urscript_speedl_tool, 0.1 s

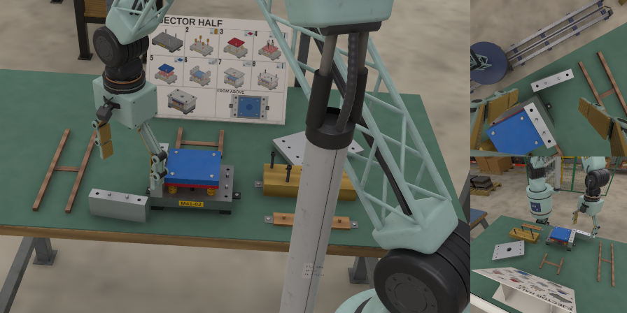R -199 944 1115, 1 100 1, -79 0 61, 156. Base. Camera 1069, 3 63 78, 100 -5 0

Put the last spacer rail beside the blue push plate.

speedl(in_tool([0.071, 0.017, 0.020, 0.01, 0.00, -0.72]), a=5)
rq_move(29)
set_base([0.000, 0.000, 0.00])
